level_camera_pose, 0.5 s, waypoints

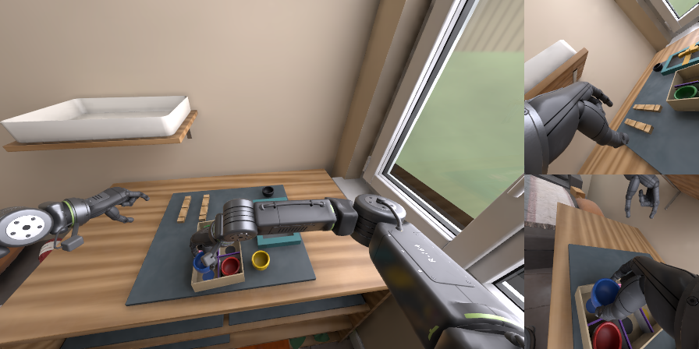R -154 450 245, -12 97 -19, -84 0 55, 32, tips 12 8 105, 13 68 105, 5 38 52, -9 36 47, -18 35 43. L -354 369 350, 19 88 44, -43 47 -77, 37, tips 13 -6 105, 13 -72 106, 5 -37 62, -8 -34 56, -18 -33 50. Base. Camera 553, 0 58 81, 100 0 0
R462612311488597481416500555032t500500500i500500500m500500500r500500500l500500500 L412592337519588544457547423037t500500500i500500500m500500500r500500500l500500500 B500500500

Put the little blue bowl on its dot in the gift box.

R462614311488597481416500555017t500516498i501484498 L412592338518588544457547423036t500500499l499499500
